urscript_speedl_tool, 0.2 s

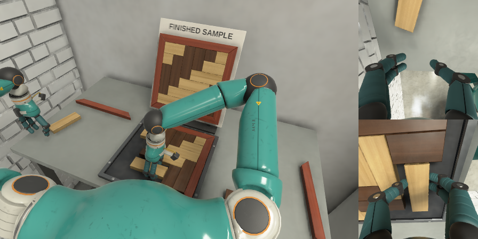R -65 648 457, -4 100 2, -37 0 -93, 39, tips 0 -29 145, 12 28 146, -12 28 146. L -534 606 595, 0 100 -2, 93 -1 -36, 49, tips 0 33 145, 12 -33 147, -12 -32 147. Base. Camera 680, 2 66 75, 100 -3 0

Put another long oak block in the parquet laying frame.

speedl(in_tool([0.011, -0.002, 0.024, 0.00, 0.00, 0.00]), a=5) # right
rq_move(206) # right
set_thumb([0.000, 0.000, 0.000]) # right
set_index([0.000, 0.000, 0.000]) # right
set_middle([0.000, 0.000, 0.000]) # right
speedl(in_tool([0.000, 0.000, 0.000, 0.00, 0.00, 0.00]), a=5) # left
rq_move(156) # left
set_thumb([0.000, 0.000, 0.000]) # left
set_index([0.000, 0.000, 0.000]) # left
set_middle([0.000, 0.000, 0.000]) # left
set_base([0.000, 0.000, 0.00])
